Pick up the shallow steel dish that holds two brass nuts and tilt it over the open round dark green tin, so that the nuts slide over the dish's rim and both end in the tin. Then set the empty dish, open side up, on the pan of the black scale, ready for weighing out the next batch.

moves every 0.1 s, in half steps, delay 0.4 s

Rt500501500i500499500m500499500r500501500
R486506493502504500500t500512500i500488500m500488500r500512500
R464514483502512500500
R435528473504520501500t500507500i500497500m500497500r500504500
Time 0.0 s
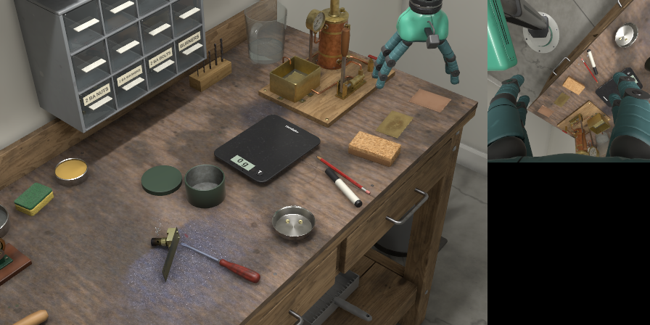C540 R578706562500600500400500493126t518426647i518574647m482574647r482426647e647615549

R415540466508526500500t500509502i500484503m500484503r500516503
R407548461508528500500t500499500i500498500m500498500r500502500
R407554459508530498500t500499499i500498499m500498499r500502499
R410560463508530500500t500499499i500503499m500503499r500497499
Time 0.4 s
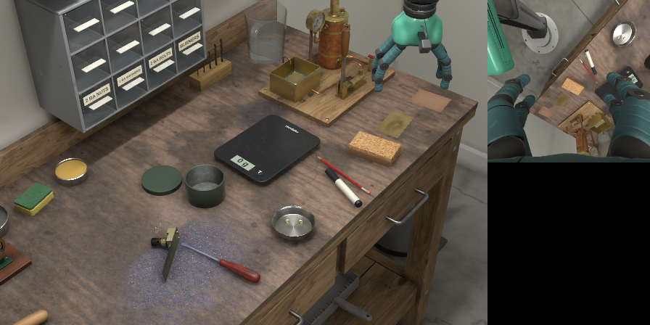C540 R572709559500600502400500500109t518437647i518563647m482563647r482437647e640616549

R414564464508530500500t500519501i500474500m500474500r500526500
R418568465508530500500t500503500i500498500m500498500r500502500
R418574465508530498500t500497499i500505498m500505498r500495498
R421578468506530499500r500484498
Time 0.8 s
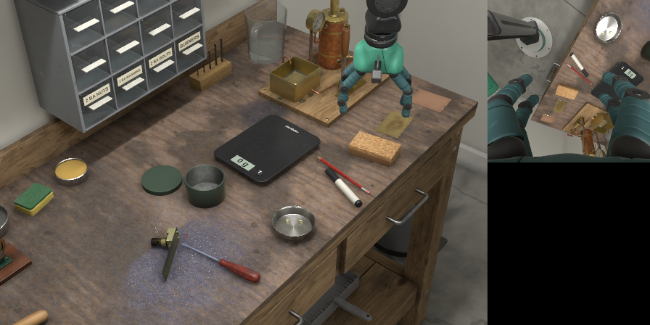C540 R551721551502600508403500523105t518439647i518560648m482560648r482441648e620625546

R426582469506530499500
R432584472507530496500
R434588472507530496500
R439594475507532496500
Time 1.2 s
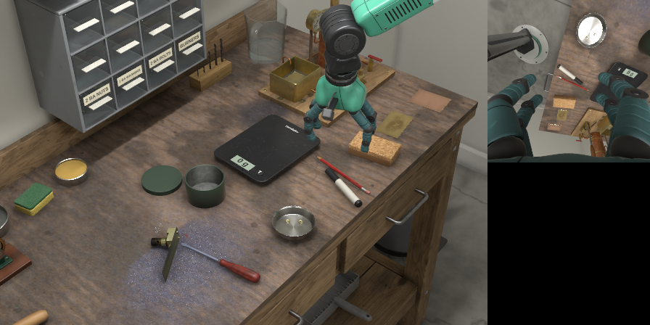C540 R537734545506599512409501541101t518440647i518558647m482558647r482443647e601639541

R444598478507534496500
R457590483505526497500
R468578487502514500500
R482552492
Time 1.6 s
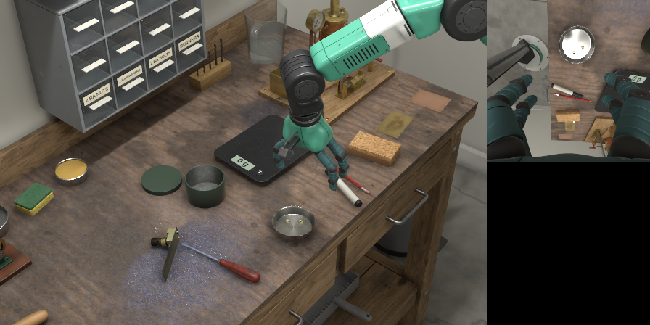C540 R522755539513598516422501563106t518439647i518561646m482561646r482439647e585660537

R493522497
hold
hold
R500500500
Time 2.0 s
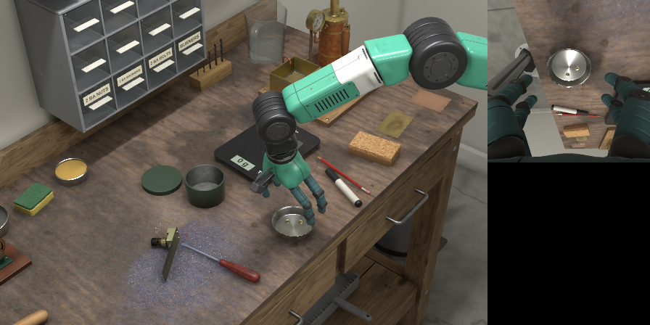C540 R517768536516597516428500570106t518439647i518561646m482561646r482439647e577679534

R500506502
R503528503
R508550507
R505556505
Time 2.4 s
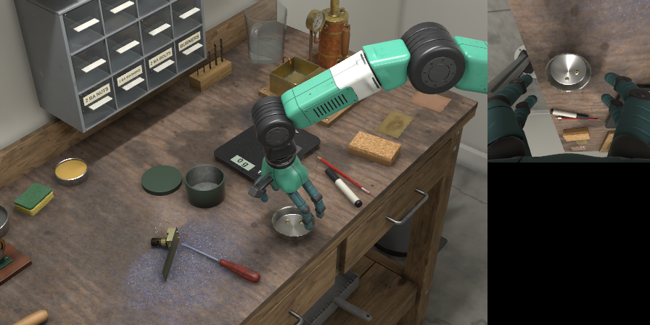C540 R517768536515598516428500569106t518439647i518561646m482561646r482439647e577679534

R503548503t500509500i500492500m500492500r500507500
R502534502t500514500i500487500m500487500r500511500
R500524500i500487500m500487500r500511500
R500512500i500487500m500487500r500511500
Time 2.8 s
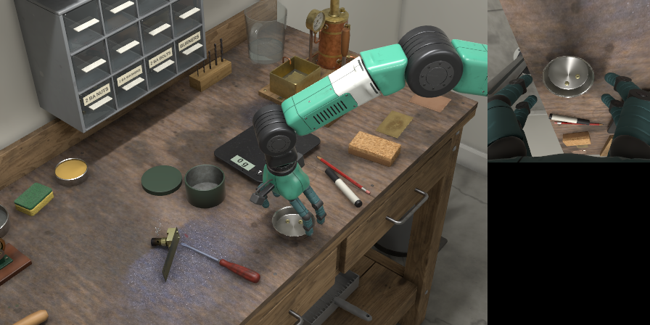C540 R518777537516597516428500569106t518439647i518561646m482561646r482439647e576682535

Ri500494500m500494500r500511500
Rt500502500i500494500m500499500r500500499
Rt500494500i500498500m500497500r500501500
Rt500499500i500490500m500489500r500508500
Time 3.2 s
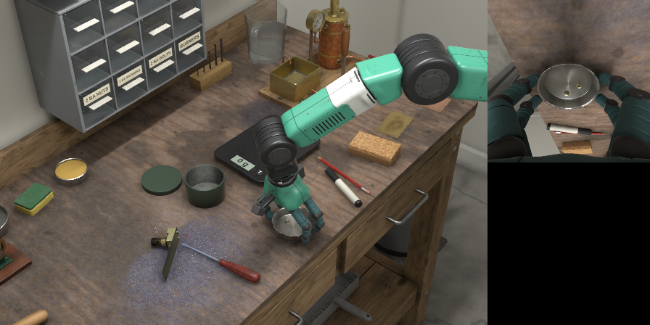C540 R518782537516597516428500569079t518452647i518548646m482548646r482450647e575686535

Rt500505500i500484499m500483499r500516499
Rt500509500i500481498m500481498r500520499
Ri500484498
Ri500484498
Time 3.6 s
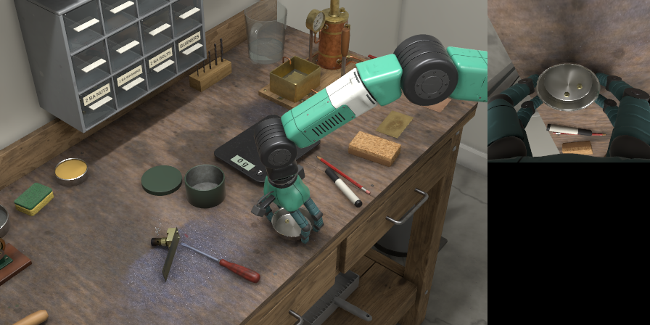C540 R518781537515598516428500569078t518449647i518544646m482546646r482451646e575685535

R500488500m500485499
R498468500
R491442504500504500500
R480426511498508502500
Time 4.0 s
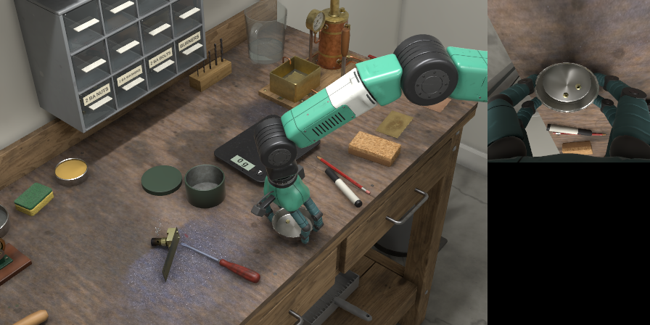C540 R518781537515598516428500569074t519451647i518541646m482542646r482452646e575685535

R467424518490510510500t500507500
R458434522482512518500
R451448527475512526500
R445462529474510530500
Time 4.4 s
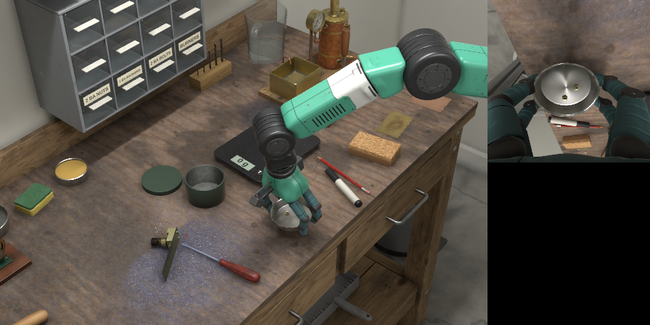C540 R516772538515598515430500571071t519452647i518540646m482540646r482455647e576681536

R439472532476508530500
R435480531476508530500
R432486534474510532500
R428492536475508534500
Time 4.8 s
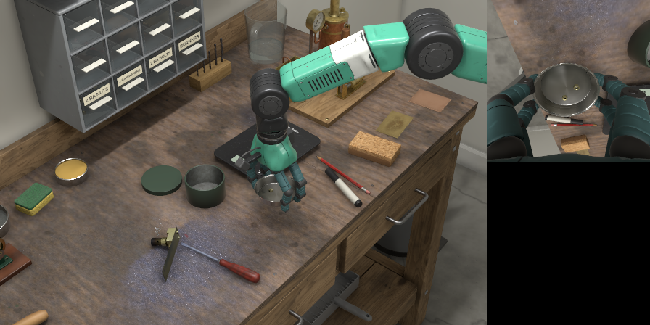C540 R506761543500600500435500576071t519453646i518540646m482540646r482455647e578674544

R428496536478508531500
R432502534480506529500
R439504528483506524500
R448504524486504521500
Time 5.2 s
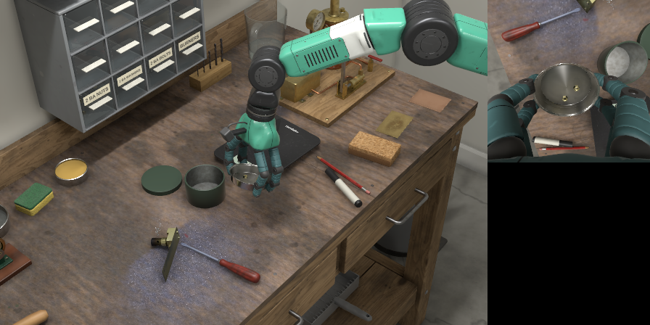C540 R492757549478596483440500580071t519453646i518540646m482540646r482455647e578676553

R467502516491504514500
R485502507
R497500503498500502500
R500500500
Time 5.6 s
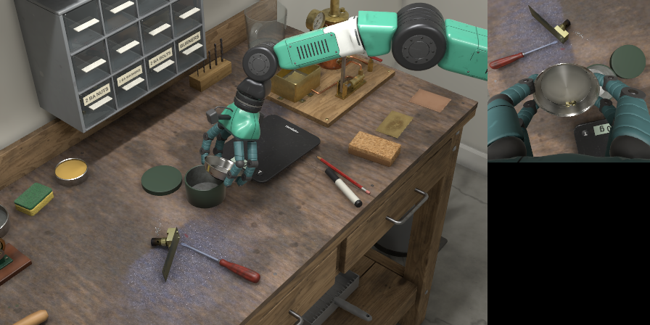C540 R479757555461588473443500582071t519453646i518540646m482540646r482455647e576685560

hold
R500500498498500502500
R498500498492500510500
R492502502486500520500
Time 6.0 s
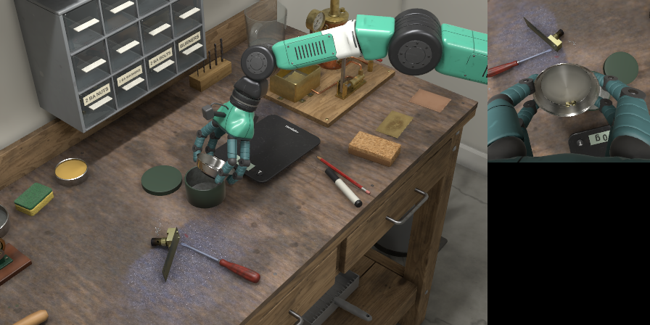C540 R477758556458586472444500583071t519453646i518540646m482540646r482455647e576687561

R479502509483500526500
R467506509480500531500
R462510513478500531500
R464512514478500531500
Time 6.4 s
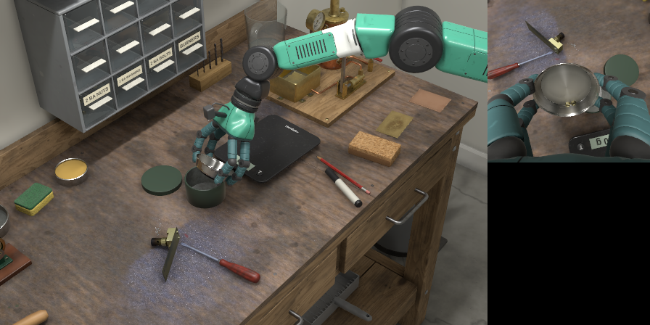C540 R475758555451580466444500583071t519453646i518540646m482540646r482455647e576684562

R470510515478500531500
R476510513478500531500
R482508512479500533500
R487508513479500533500
